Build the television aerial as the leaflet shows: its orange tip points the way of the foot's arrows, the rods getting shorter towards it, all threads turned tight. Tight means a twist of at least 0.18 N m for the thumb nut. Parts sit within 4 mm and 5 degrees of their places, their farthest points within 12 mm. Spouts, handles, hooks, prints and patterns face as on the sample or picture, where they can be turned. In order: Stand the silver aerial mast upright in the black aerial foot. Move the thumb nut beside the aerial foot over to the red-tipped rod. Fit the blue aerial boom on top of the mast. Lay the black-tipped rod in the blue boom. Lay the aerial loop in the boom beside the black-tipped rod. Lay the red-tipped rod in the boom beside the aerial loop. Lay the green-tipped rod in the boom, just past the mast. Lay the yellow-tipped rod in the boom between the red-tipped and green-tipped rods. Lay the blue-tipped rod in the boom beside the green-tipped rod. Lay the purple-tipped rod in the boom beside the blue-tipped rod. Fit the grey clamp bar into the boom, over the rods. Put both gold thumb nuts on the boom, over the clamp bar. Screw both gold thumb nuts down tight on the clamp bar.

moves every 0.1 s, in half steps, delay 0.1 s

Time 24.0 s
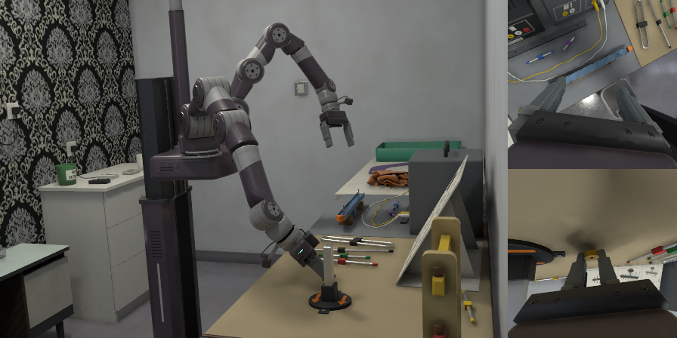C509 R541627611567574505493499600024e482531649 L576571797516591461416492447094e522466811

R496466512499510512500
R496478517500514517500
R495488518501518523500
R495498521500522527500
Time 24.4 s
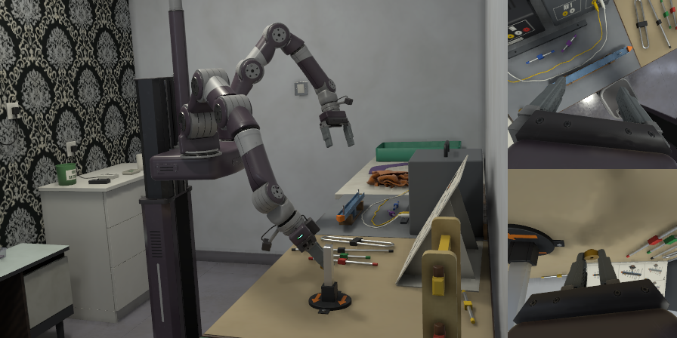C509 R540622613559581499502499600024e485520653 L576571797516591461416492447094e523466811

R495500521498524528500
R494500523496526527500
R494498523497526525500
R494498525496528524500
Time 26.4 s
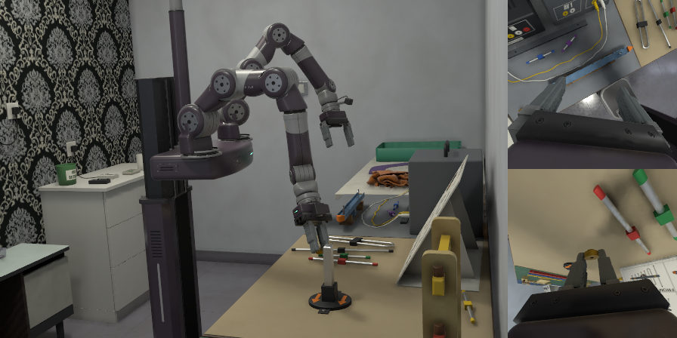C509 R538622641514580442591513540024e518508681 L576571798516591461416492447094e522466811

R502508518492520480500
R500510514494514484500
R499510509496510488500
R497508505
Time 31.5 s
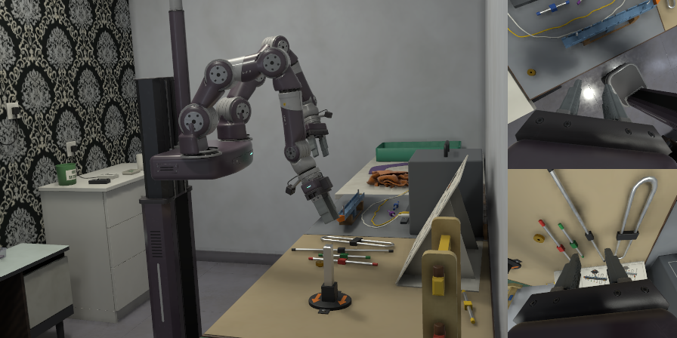C509 R552611685539589477538507592045e514492700 L562585839515591461416491447040e522476836

R520498558503458502500
R520498558503456502500
R519500560505456503500
R519500560505458503500
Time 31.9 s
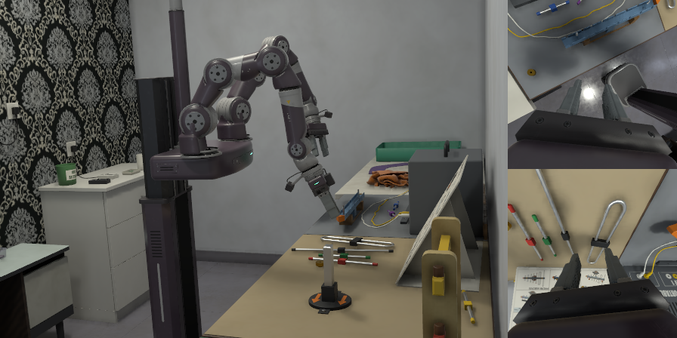C509 R556611697541591492506506600045e514491704 L562585839515591461416491447040e522476836

R518500561504458501500
R518500561504456501500
R518498561504456501500
R516500560504458501500
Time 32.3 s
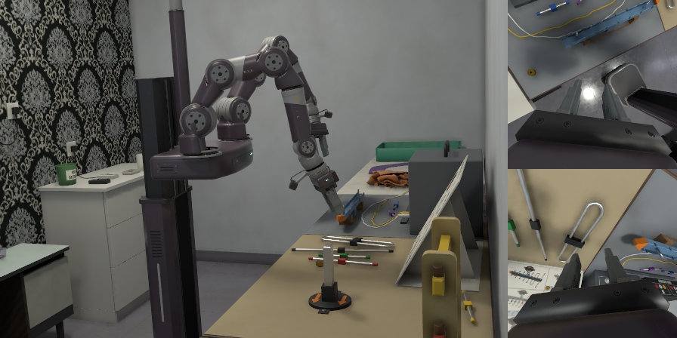C509 R560611710540592507475504597045e516492707 L562585839515591461416491447040e522476836

R516500560506458499500
R515500559507456497500
R514500561508456499500
R515500562508458499500
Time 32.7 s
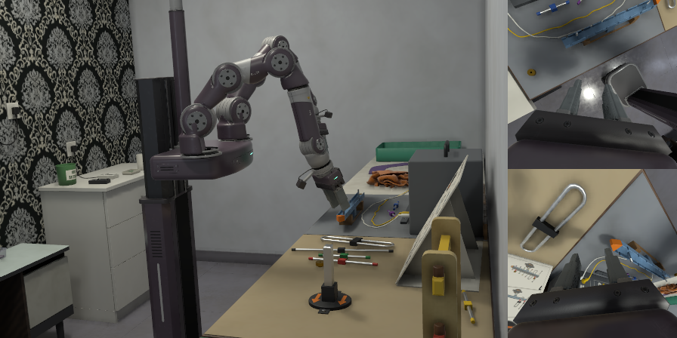C509 R564611723536591522446501584045e521493710 L562585839515591461416491447040e522476836

R514500561507458497500
R515498562508458496500
R514496561509458494500
R514496561509458494500
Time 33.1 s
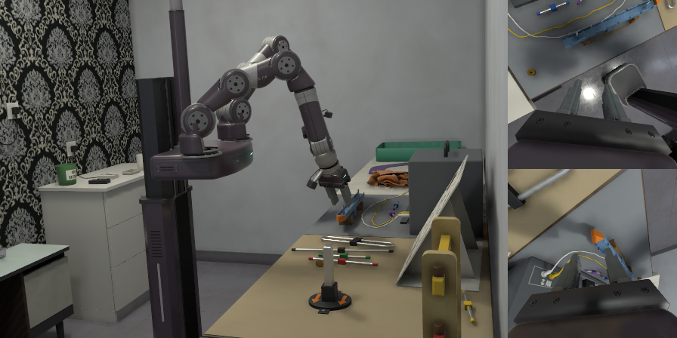C509 R568611737528589536422499563045e525496714 L562585839515591461416491447040e522476836

R517496563509460494500
R519498570509468494500
R524498580509476494500
R529498594505484496500
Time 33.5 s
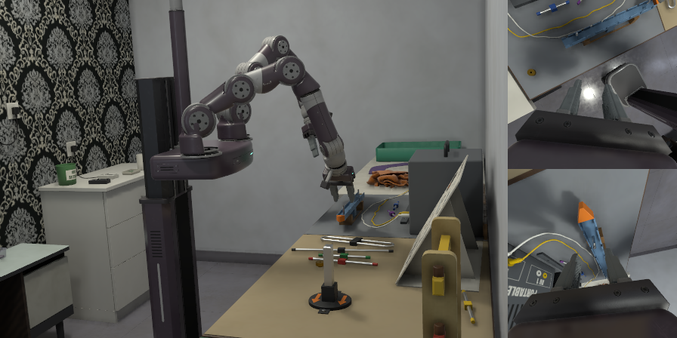C509 R572611752520585548408499540045e527501720 L562585839515591461416491447040e522476836

R535498603504492498500
R536500606
R533502599501500498500
R526506577
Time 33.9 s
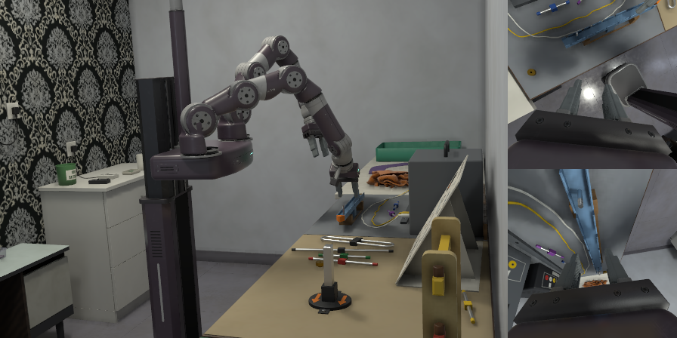C509 R579611774518584551406499534045e528509733 L562585839515591461416491447040e522475836

R518510554
R511510530
R505506511
hold
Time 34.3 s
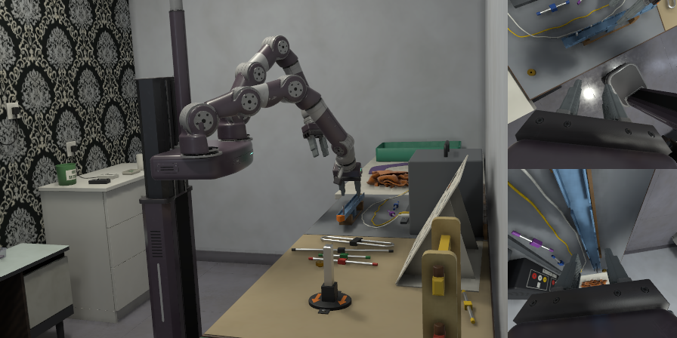C509 R583613784518584551406500534045e528514737 L562585839515591461416491447040e522475836

R498500499
hold
hold
hold
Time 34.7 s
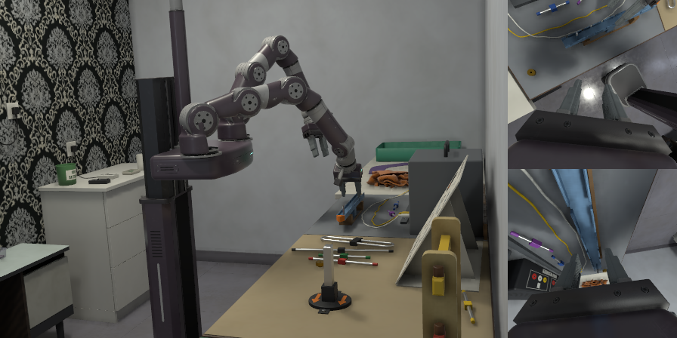C509 R583614785519584551406500535045e528515737 L562585839515591461416491447040e522475836

hold
L496496499
R497496498 L494496498
L495496497
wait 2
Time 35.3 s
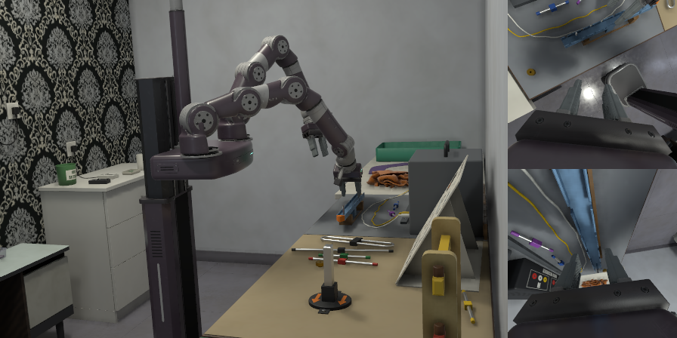C509 R583614784519584551406500535045e528514737 L562585839515591461416491447040e522475836

hold
R498506499
R498514499
R498524499
R499532502500502500500
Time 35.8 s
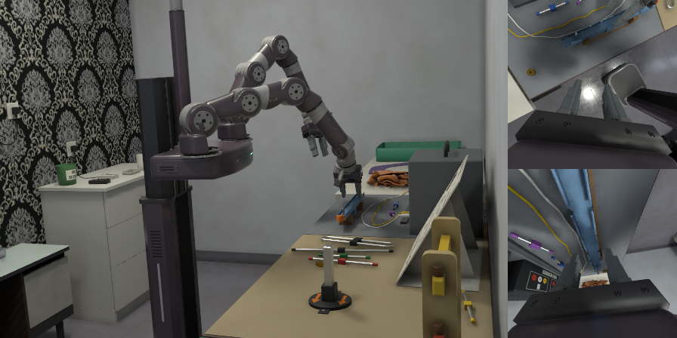C509 R583616784519584551406500535045e529517737 L562585839515591461416491447040e522475836

R498532503
R498526503
R499516502
R499508502
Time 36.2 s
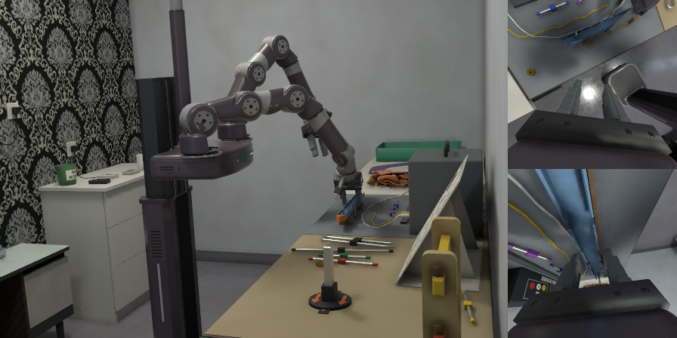C509 R583623785519584551406500535045e529523738 L562585839515591461416491447040e522475836

hold
hold
R498498499500500500460
R497498498500500500460
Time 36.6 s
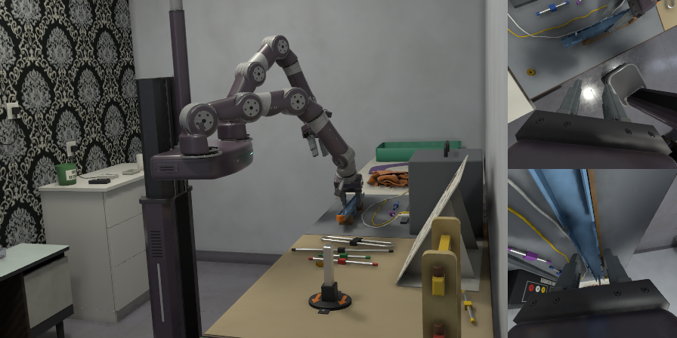C509 R584623786519584551406500535045e529523738 L562585839515591461416491447040e522475836

R497498498500500500460
hold
hold
hold
R498492499
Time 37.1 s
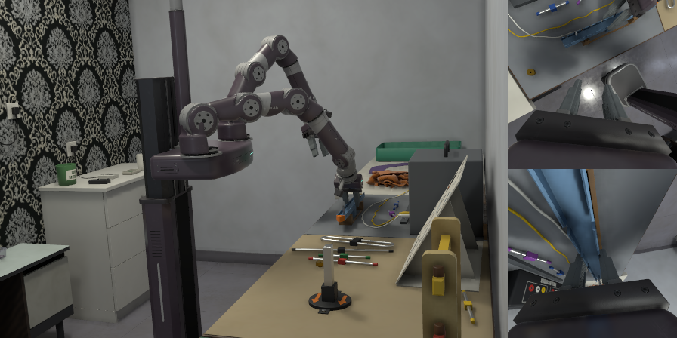C509 R583624785519584551406500535028e529523738 L562585839515591461416491447040e522475836

R498486499
R497474498
R497464498
R498452499
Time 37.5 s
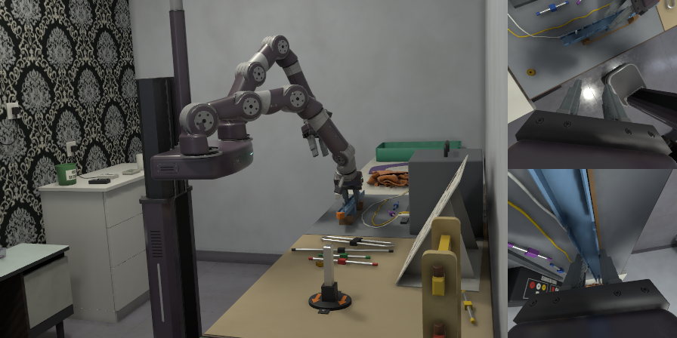C509 R584619785519584551407500536028e529519738 L562585839515591461416491447040e522475836

R497444498
R497444498
R497452498
R496464499
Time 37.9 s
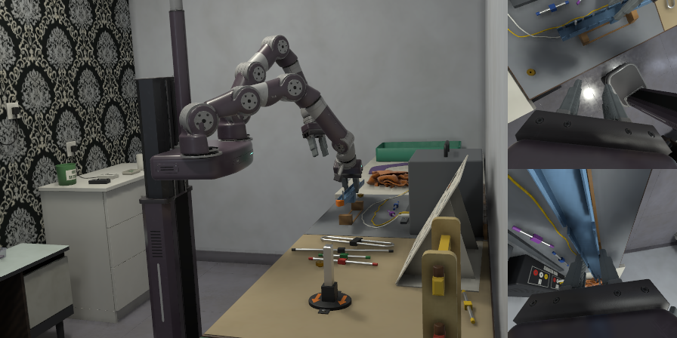C509 R583608785519584551407500536028e527510737 L562585839515591461416491447040e522475836

R497474500
R498484499
hold
hold
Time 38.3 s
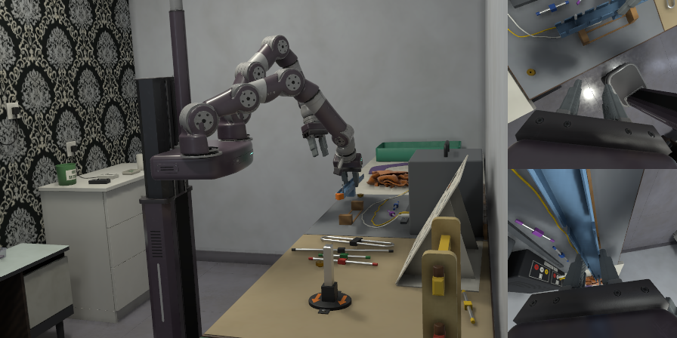C509 R584605785519584551406500535028e526508737 L562585839515591461416491447040e522475836

hold
B500497500
B501488500
B502475500
B503462500
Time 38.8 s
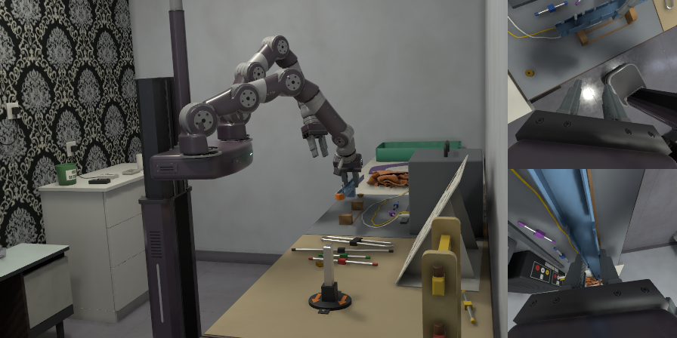C509 R583605781519584550406500535028e525508732 L561585835515591460416491447040e521475831

B504451500
B504443500
B504439500
R496498502 B504438500
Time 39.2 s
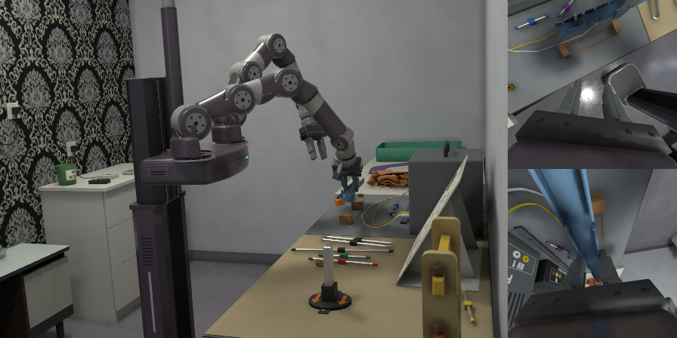C509 R578605757519584551406500535028e521508709 L556585810515591461416491447040e516475807

B505439500
B504444499
B503452499
B503462500
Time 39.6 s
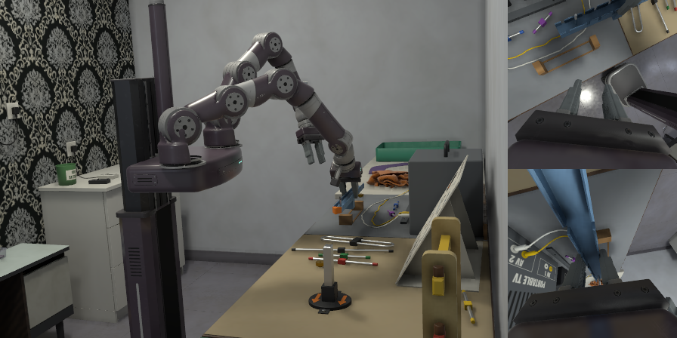C509 R574605732519584551407500536028e516508685 L552585786515591461416492447040e512475784

B502474500
B501487500
hold
hold
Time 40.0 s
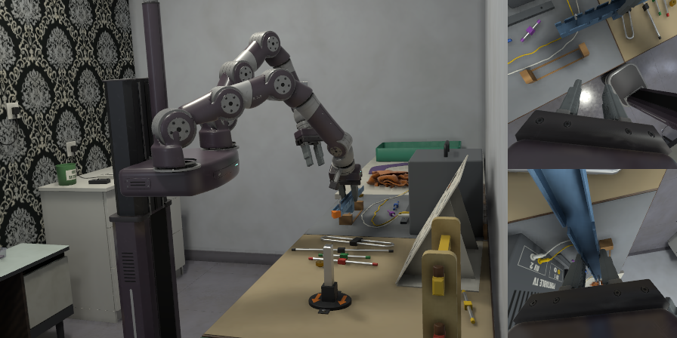C509 R572605725519584551407500536028e515508678 L550585779515591461416492447040e511475777

hold
hold
hold
R493494485
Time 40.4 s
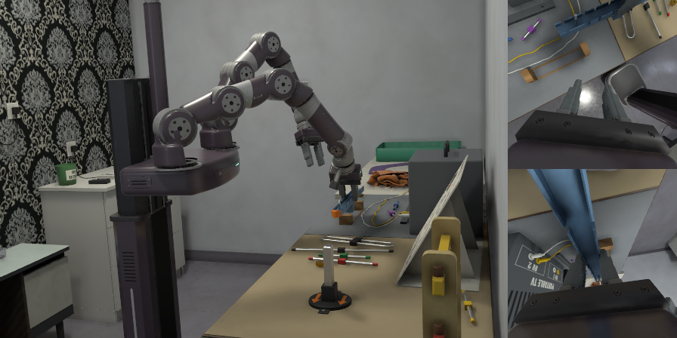C509 R572605726519584551407500536028e515508678 L551585779515591461416491447040e511475777

R490492476
R487488456
R482484436 L497498500
R477480418
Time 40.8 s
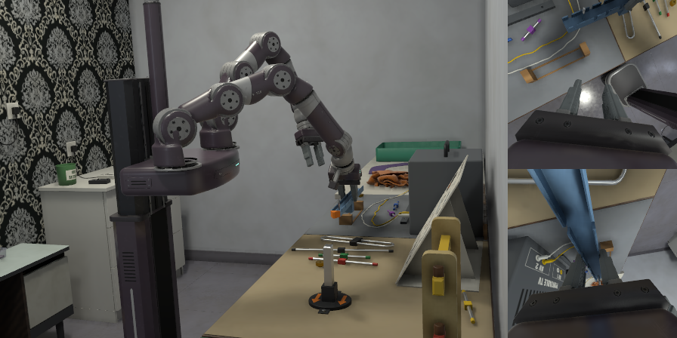C509 R570603717519584551407500536028e515503673 L551585780515591461416491447040e511475777

R473478406
R470478400
R469478398
R471478399
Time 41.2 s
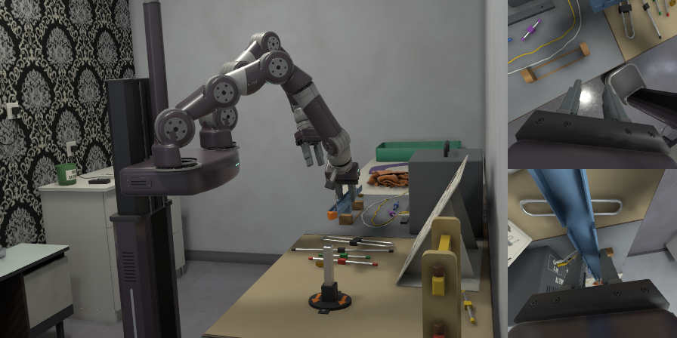C509 R565599696519584551407500536028e513494660 L551585780515591461416491447040e511475777

R471480399
R472478397
R470478396
R469480398500498500500
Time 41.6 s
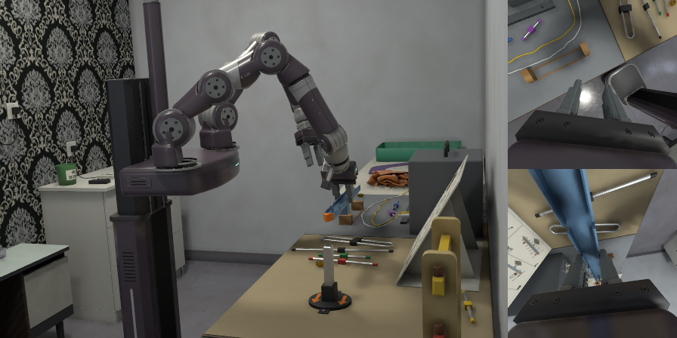C509 R560594674519584551407500536028e510488646 L551585780515591461416491447040e511475777

R469480398
R472478397
R471478399
R471478399
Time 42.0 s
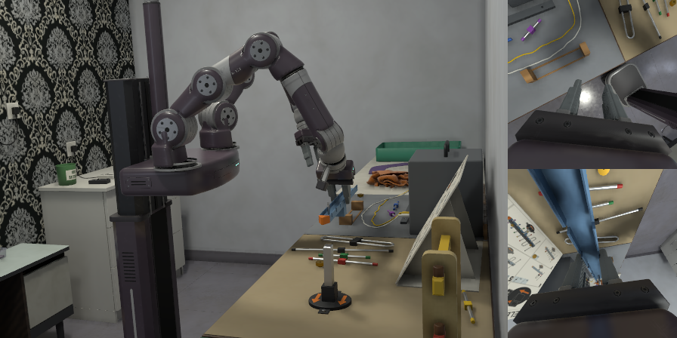C509 R554590653519584551406500535028e505485633 L551585780515591461416491447040e511475777

R470480396
R470480396
R472480397502500501500
R472482397
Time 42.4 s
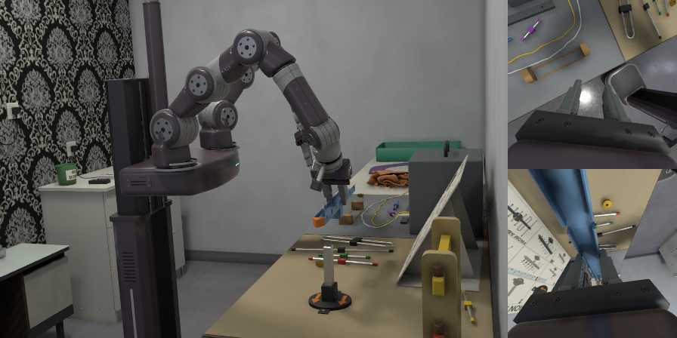C509 R549586631519583552406500535028e499484620 L550585780515591461416491447040e511475777

R470484396
R470488396
R470492396
R470496396
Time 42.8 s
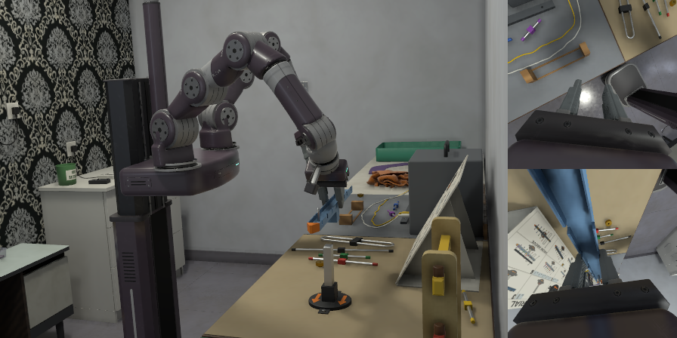C509 R543583609519583552406499535028e494487609 L550585780515591461416491447040e511475777

R471500399
R473504406
R475506417
R480510437
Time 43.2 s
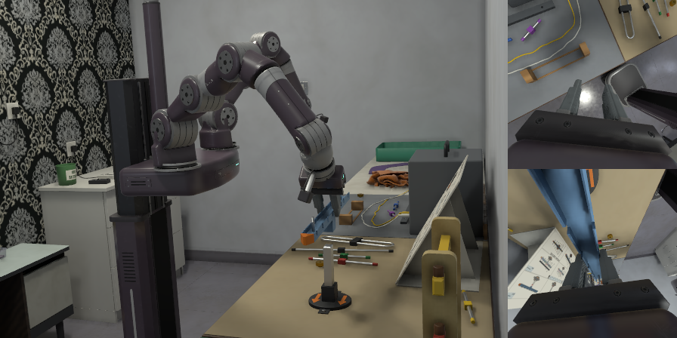C509 R538584588519583552406499535028e490494598 L550585779515591461416491447040e511475777

R487510456
R493508475
R496504492
R498502499
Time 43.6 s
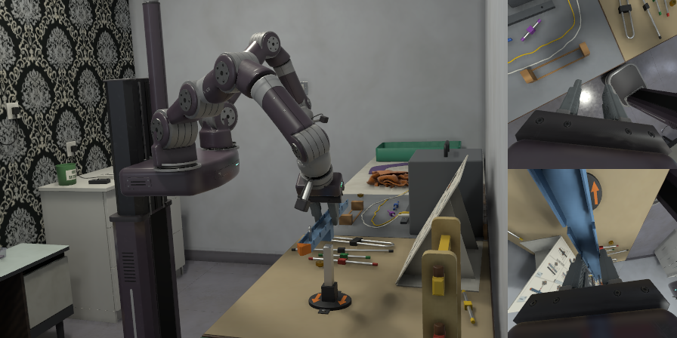C509 R537586582519583552406499535028e489498595 L550585779515591461416491447040e511475777

hold
R497498500
R497498500
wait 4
R498498503
hold
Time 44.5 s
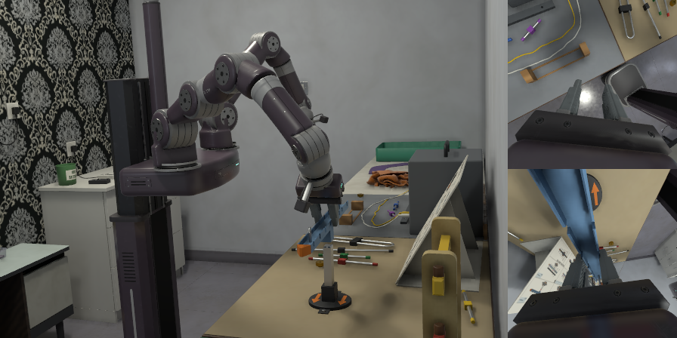C509 R537586582519583552406499535028e489498595 L550585779515591461416491447040e511475777

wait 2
R499498502
R500500503
R501504506499500502500
R503508507
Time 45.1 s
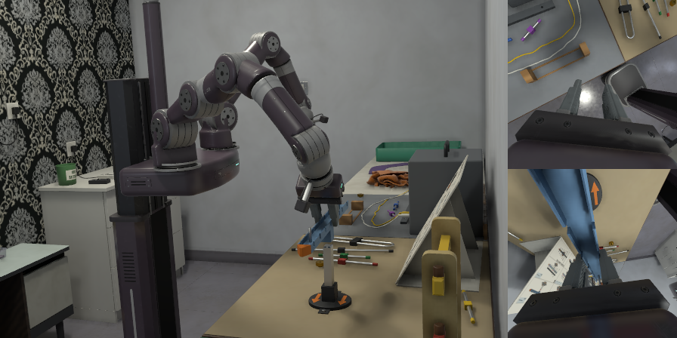C509 R537587583518583552406499535028e490498595 L550585779515591461416491447040e511475777

R503508507
R502508504
R500510503
R499510502
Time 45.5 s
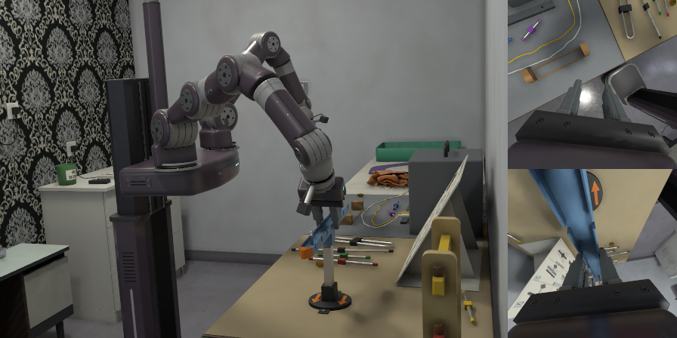C509 R538589584518584552406499535028e491500595 L550585779515591461416491447040e511475777

R497508500
R497506500
R499508502
hold
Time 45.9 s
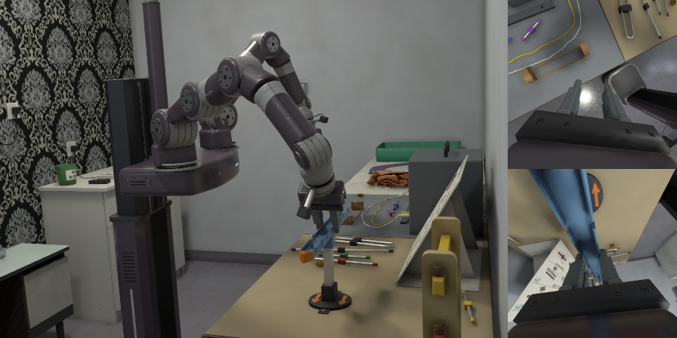C509 R538591584518584551406499535028e491501595 L550585780515591461416491447040e511475777

hold
hold
R500506500
R500510500
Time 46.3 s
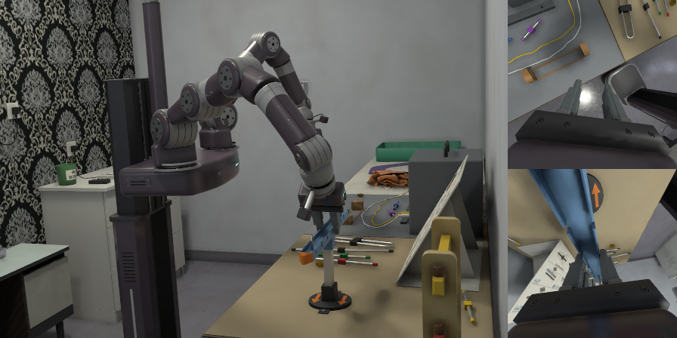C509 R538592584518584552406498535028e491501595 L550585780515591461416491447040e511475777

R499518502
R499524502498500499500
R499528502
R499528502
